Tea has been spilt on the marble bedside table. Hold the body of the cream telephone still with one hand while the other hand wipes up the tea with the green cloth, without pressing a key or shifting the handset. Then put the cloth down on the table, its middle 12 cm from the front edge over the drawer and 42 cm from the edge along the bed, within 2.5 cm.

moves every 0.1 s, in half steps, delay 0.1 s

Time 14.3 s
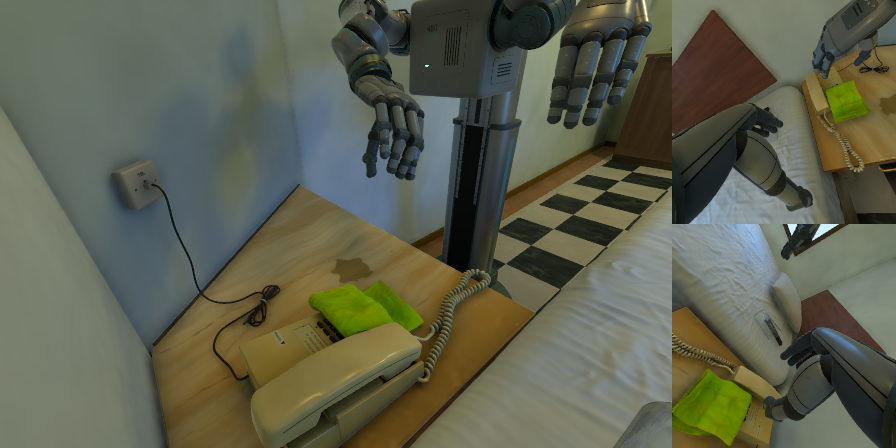C529 R516538354475589461553479418060t515510622i521585623m504585623r488586620l472586605e522480474 L575522354500600499559500581093t515510622i521397619m504395623r487394619l472398598e578431444

R500512500e497516502 L500514500e500514500
R500526500e497530502 L500526500e501528502
R500538500e498538501 L500536500e501540502
R497546499e500544500 L500546500e499542498
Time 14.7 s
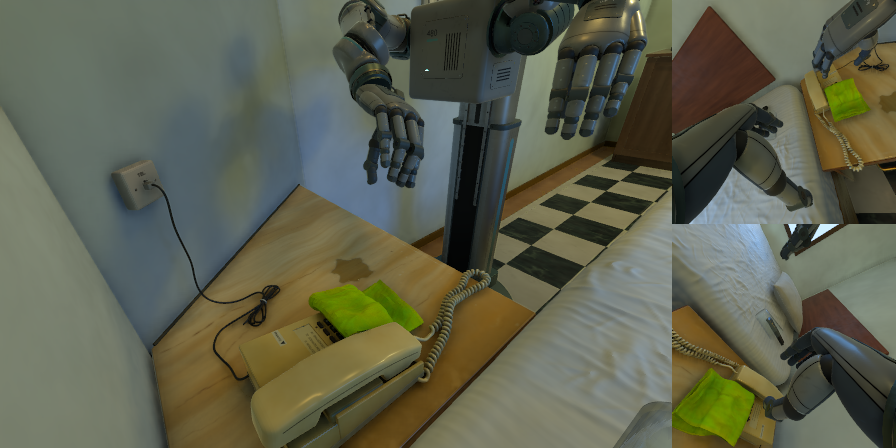C529 R516542354475589461553479418060t515510622i521585623m504585623r488586620l472586605e521484474 L575526354500600500559500581093t515510622i521397619m504395623r487394619l472398598e578434444

R500552500e500546500 L500552500e498542494
R500548500e500544500 L500548500e500540496
R500542500e500542500 L500542500e500540500
R500538500e500540500 L500540500e500542500
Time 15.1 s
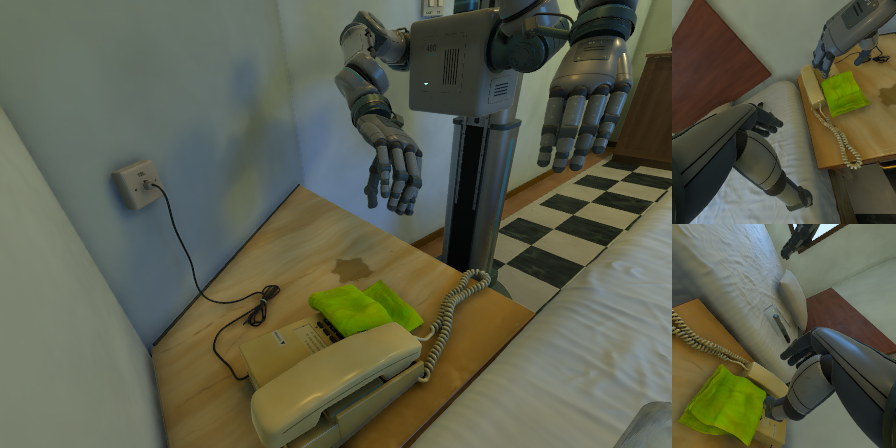C529 R516552354475589461553479418060t515510622i521585623m504585623r488586620l472586605e521493474 L575536354500600500559500581093t515510622i521397619m504395623r487394619l472398598e578443443

R500542500e500540500 L500540500e500542500
R500542500e500540500 L500542500e500540500
R500540500e500540500 L500540500e501540502
R500542500e500542500 L500542500e500542500
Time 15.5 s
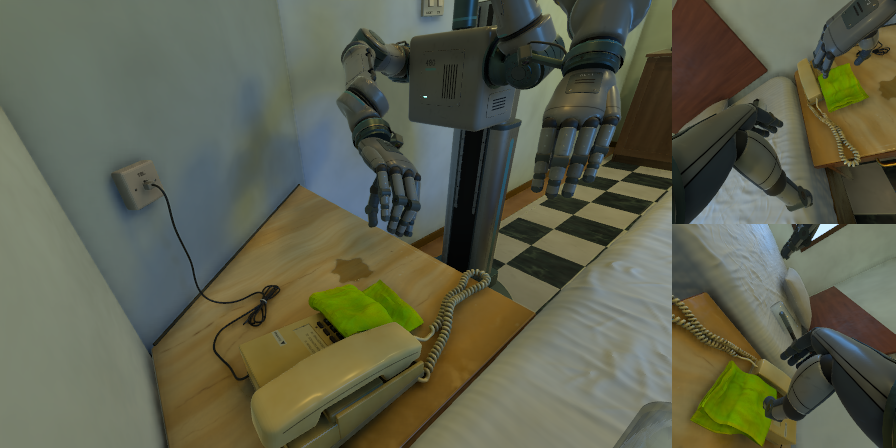C529 R516561354475589461553479418060t515510622i521585623m504585623r488586620l472586605e521502474 L575545354500600500559500581093t515510622i521397619m504395623r487394619l472398598e578452443

R500542500e500542500 L500542500e500542500
R500540500e500540500 L500540500e498542501
R500538500e500540500 L500540500e499542503
R500540500e500542500 L500540500e501542502
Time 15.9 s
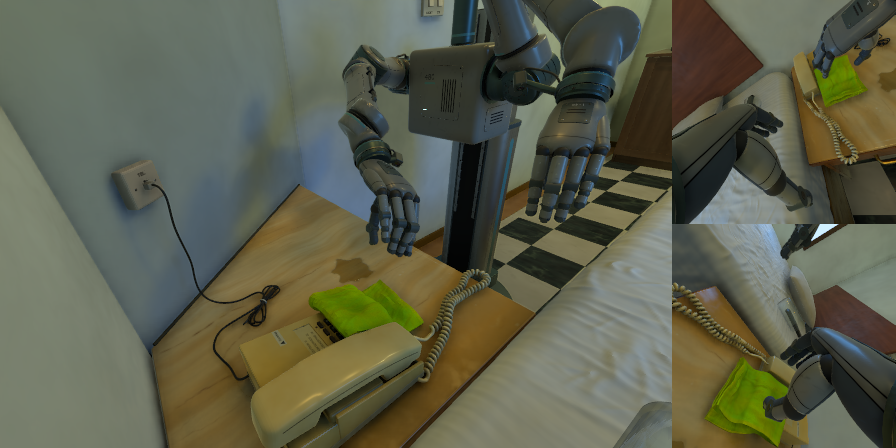C529 R516570354475589461553479418060t515510622i521585623m504585623r488586620l472586605e522511474 L575554354500600500559500581093t515510622i521397619m504395623r487394619l472398598e578461443

R500542500e500542500 L500542500e500542500
R500540500e500540500 L500540500e499542503
R500532500e501536502 L500532500e500542507
R500518500e501524502 L500518500e500530507
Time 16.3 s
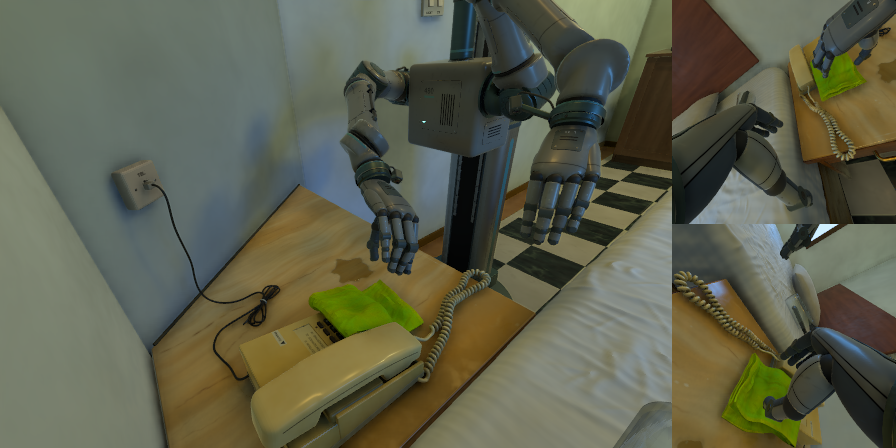C529 R516579354475589461553479418060t515510622i521585623m504585623r488586620l472586605e522520474 L575563354500600500559500581093t515510622i521397619m504395623r487394619l472398598e578470443

R500506500
hold
hold
hold
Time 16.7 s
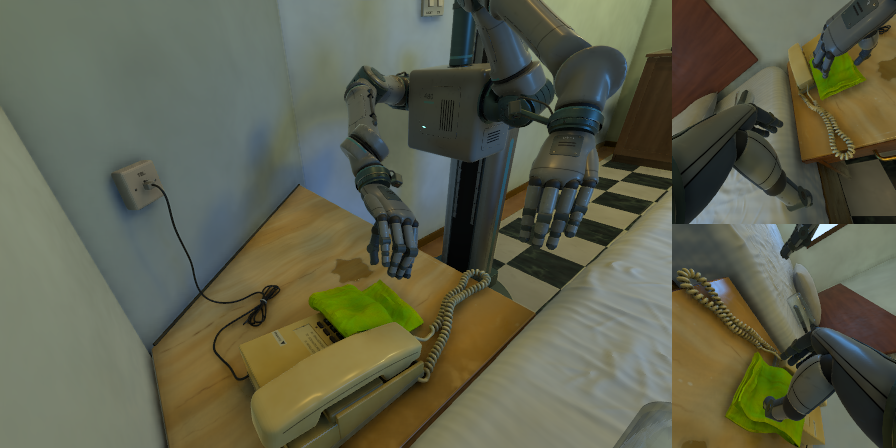C529 R516580354475589461553479418060t515510622i521585623m504585623r488586620l472586605e522523474 L575564354500600499559500581093t515510622i521397619m504395623r487394619l472398598e578474444

hold
R499516498
R497532495
R494544494
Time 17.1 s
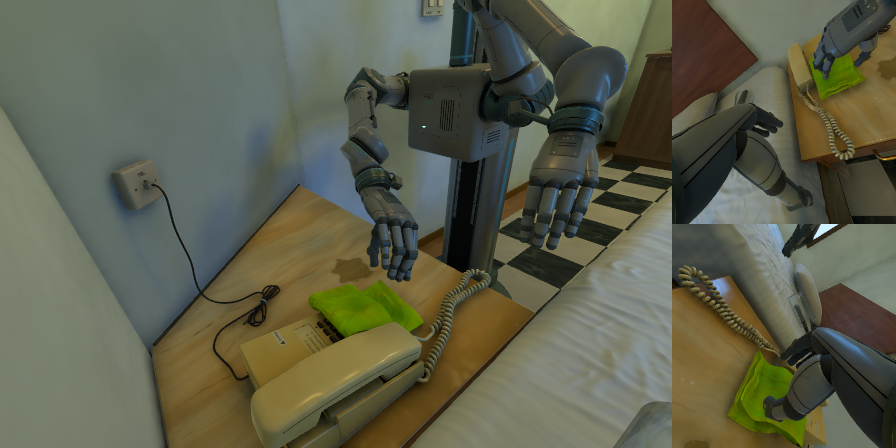C529 R516582354475589461553479418060t515510622i521585623m504585623r488586620l472586605e522524474 L575564354500600499559500581093t515510622i521397619m504395623r487394619l472398598e578474444

R491546494
R494542494
R498534497
R500526500e497524502
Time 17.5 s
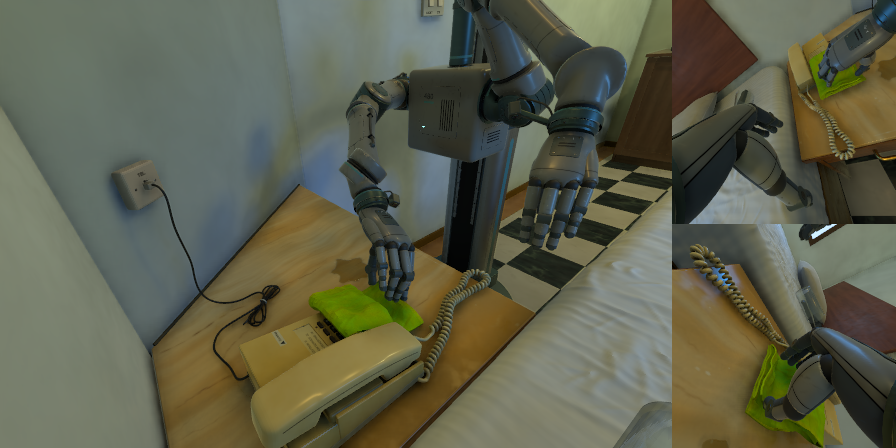C529 R514592353475589461553479418060t515510622i521585623m504585623r488586620l472586605e523533472 L575564354500600499559500581093t515510622i521397619m504395623r487394619l472398598e578474444

R498520501
R498514501
hold
hold
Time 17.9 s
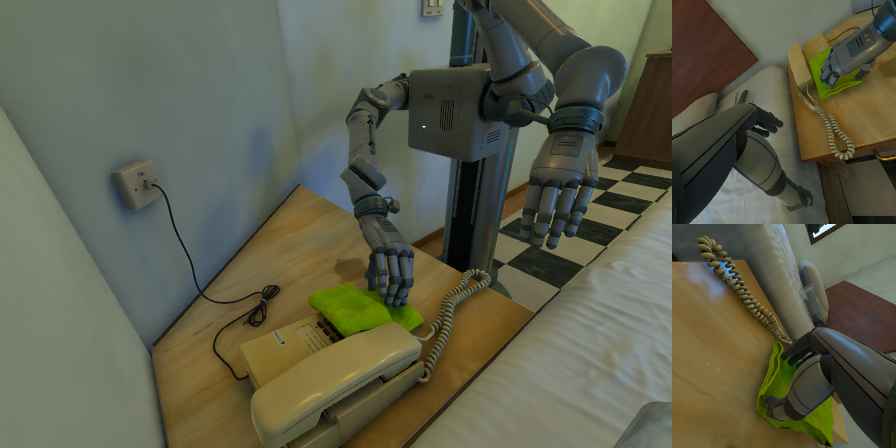C529 R514594353474589461553479418058t513512622i521585623m504585623r488586620l472586605e523536472 L575564354500600499559500581093t515510622i521397619m504395623r487394619l472398598e578474444

hold
R502508499t502503500i500495500m500495500r500496500l500502500
R502510499
Rt502503500i500495500m500495500r500496500l500501500
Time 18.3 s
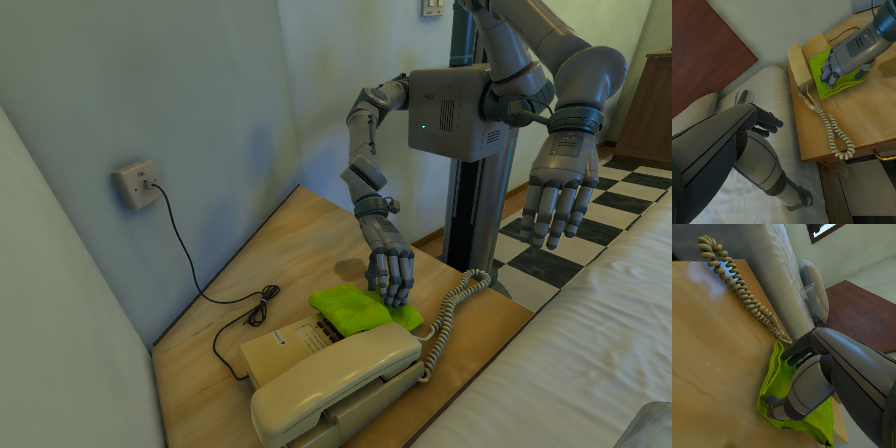C529 R514594353474589462553480418055t513513621i521583623m504583623r488584620l472587605e523536472 L575564354500600499559500581093t515510622i521397619m504395623r487394619l472398598e578474444

Rt503502501i500495500m500495500r500495500l500497501
R502506499i500495500m500495500r500495500l500496501
Rt503497501i500495500m500495500r500495500l500496501
Ri500495500m500495500r500495500l500496501
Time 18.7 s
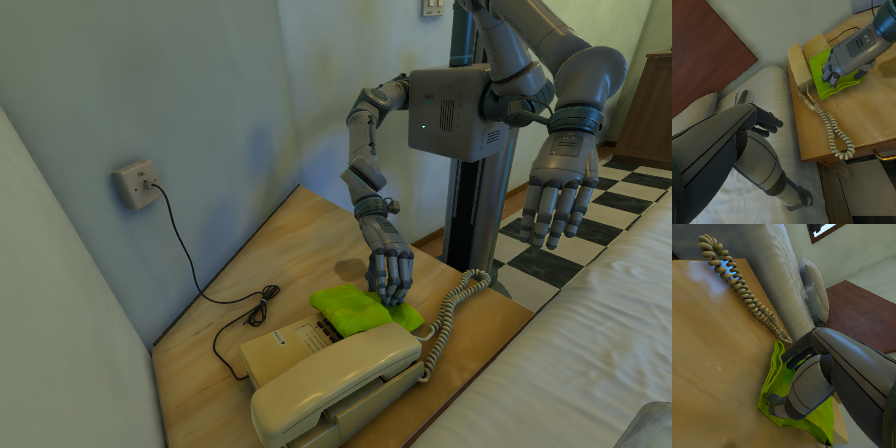C529 R514595353474589462553480418046t512515622i521577623m504577623r488578620l472585606e523536472 L575564354500600499559500581093t515510622i521397619m504395623r487394619l472398598e578474444

Ri500495500m500495500r500494500l500499500
Ri500495500m500495500r500494500l500499500
Ri500495500m500495500r500494500l500499500 Lt517490503i501493497m500497499
Ri500495500m500495500r500494500l500501500 Lt545465498i502480490m500488497r499493497l499498499
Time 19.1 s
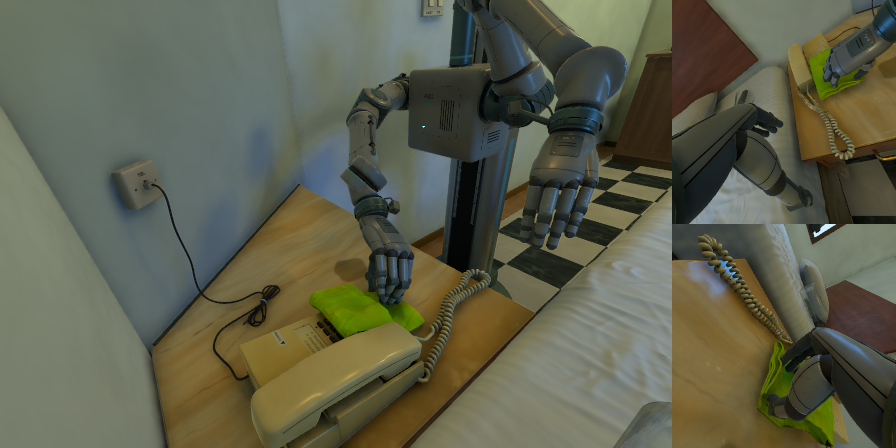C529 R514594353474589461553480418041t512514621i521571623m504571623r488572620l472582606e523536472 L575564354500600499559500581093t515510622i521397619m504395623r487394619l472398598e578474444

Ri500495500m500495500r500494500l500496501 Lt559435482i504473483m500471488r498480489l496494496
Ri500495500m500495500r500494500l500490502 Lt542415461i505471477m500463480r496471480l492488490
Ri500494500m500495500r500494500l500499500 Lt504417453i504481482m500469479r496472478l491486488
Ri500494499m500495500r500494500l501496501 Lt483444467l492487486
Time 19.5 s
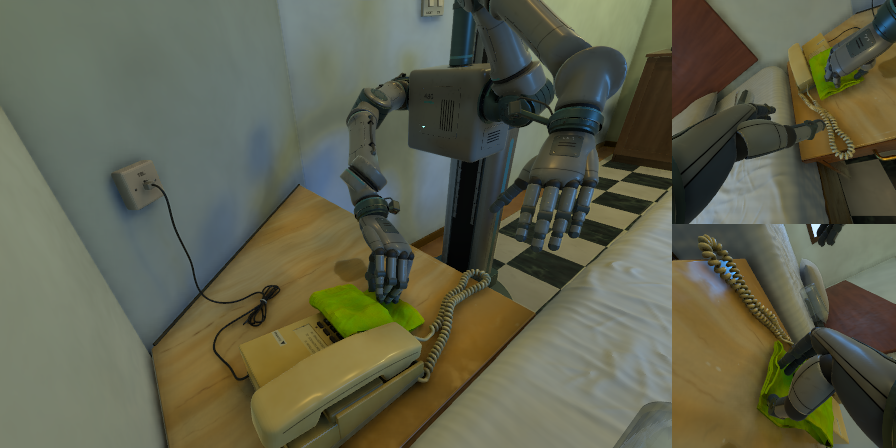C529 R514594353474589461553480418036t512514621i521565623m504565623r488564620l472577607e523536472 L575564354500600499559500581059t579439600i526366600m504363609r485372606l466390593e578474444

Ri500494499m500495500r500494500l501493500 Lt479471482i500500499m501495495r499495495l496496495
Rm500495500r500494500l501490501 Lt488491496i499505505m501502502l498498497
Rm500495500r500494500 Lt499500501i498523515m501515511r500506506l500503503
Ri500496499m500495500r500494500l500495500 Lt502503504i498534515m500535517r502525515l502512509
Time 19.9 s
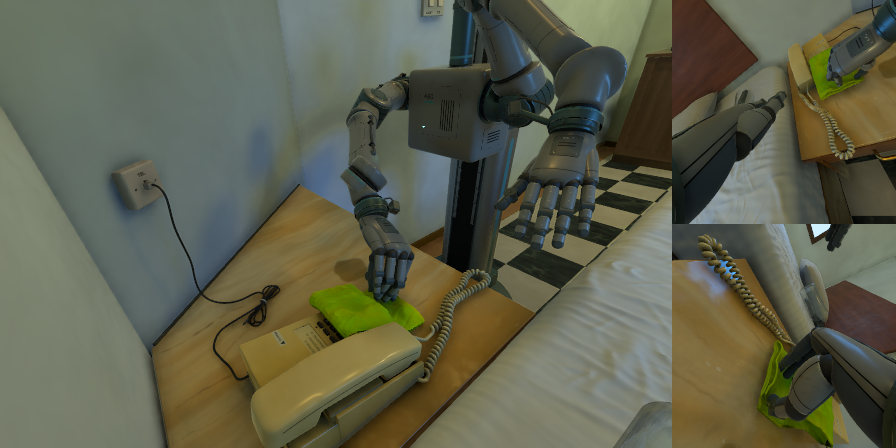C529 R514594353474589461553480418030t512514621i521559622m504558623r488557620l473570608e523536472 L575564354500600499559500581023t558397575i526364597m505354601r483362597l461382584e578474444

Ri500496499m500495500r500494500l500499500 Lt504505504i498538510m500543514r503539515l505527513
Ri500496499m500495500r500494500 Lt504505503i498528503m500537506r503544509l505534509
Rm500494500r500495500l500495500 Lt504504502i499515500m500521501l504527504
Ri500497500m500494500l500499500 Li499509499m500510499
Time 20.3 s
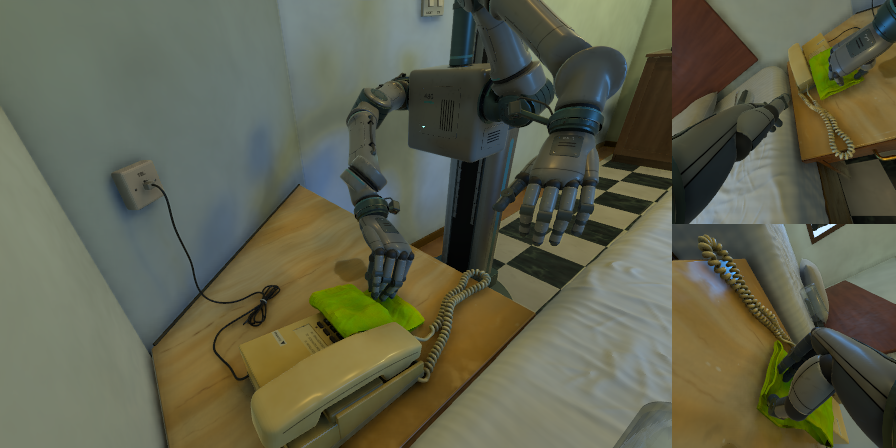C529 R514594353474589461553480418025t512514621i521555621m504552623r488550620l473568608e523536472 L575564354500600499559500581000t562403579i524405611m505399617r486404613l465411597e578474444

Ri500497499 Li500505499m500506499r500505498l501507500
Ri500496499l500491499 Lr500502499l501504499
Rl500492499
hold
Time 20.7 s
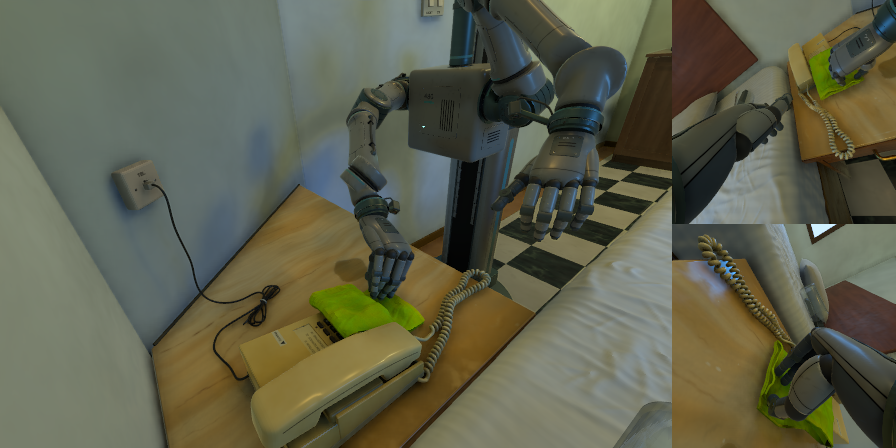C529 R514594353474589461553480418020t512514621i521552620m504547623r488548620l472561608e523536472 L575564354500600499559500581000t564404580i523411610m505407616r486413611l467422596e578474444

Rt503499500i500501500l500494499
Rt504516497i499493497m500495497l500492499
Rt505532491i499485493m501491494
Rt507542485i498479490m502488493
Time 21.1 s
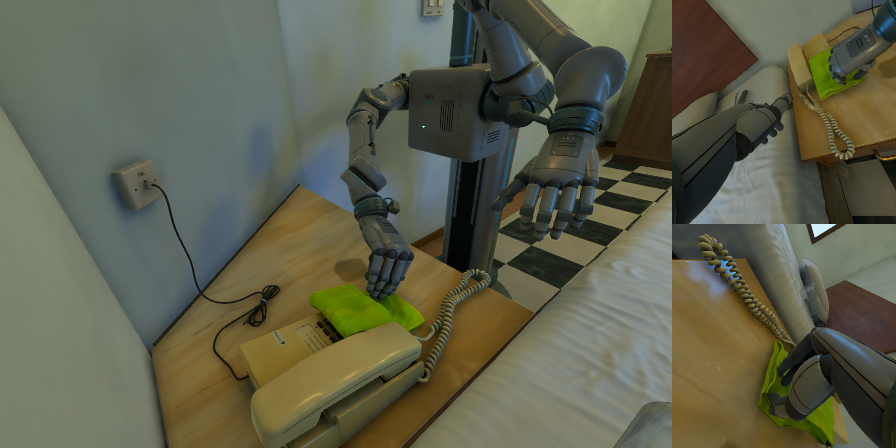C529 R514595353474589461553480418011t513520620i520548619m504545622r488548620l472552607e523536472 L575564354500600499559500581000t565404580i523411610m505407616r486413611l467423596e578474444

Rt505531487m501492495
Rt505525488i499485490
Rt505526487
Rt505526487
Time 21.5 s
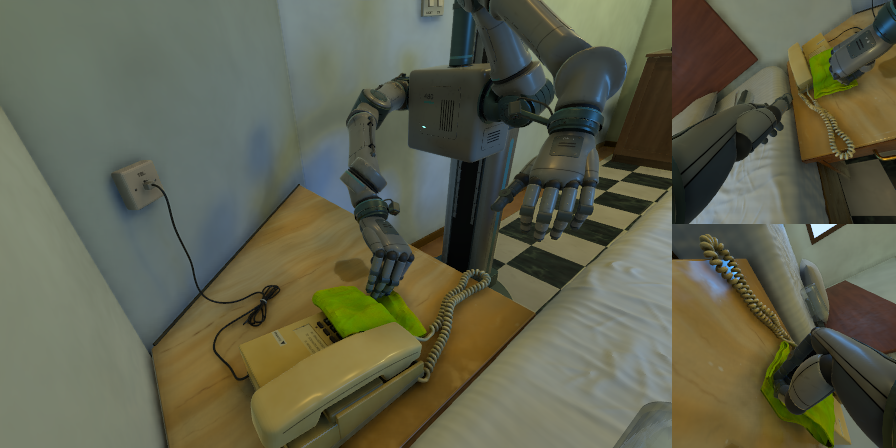C529 R514595353475589461553479418000t514536618i520543617m505541619r488548620l472550606e523537472 L575564354500600499559500581000t565404580i523411610m505407616r486413611l467423596e578474444

Rt505527486
hold
Rt506528485
Ri498483490
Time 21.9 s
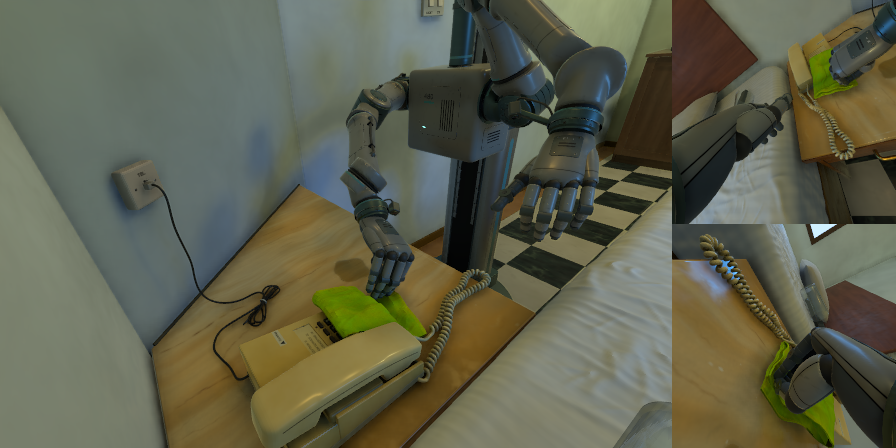C529 R514595353475589461553479418000t514538618i521544617m505542620r488548620l472550606e523537472 L575564354500600499559500581000t565404580i523411610m505407616r486413611l467423596e578474444

hold
hold
Rt506527484
R500502500e495512503 Le500500500
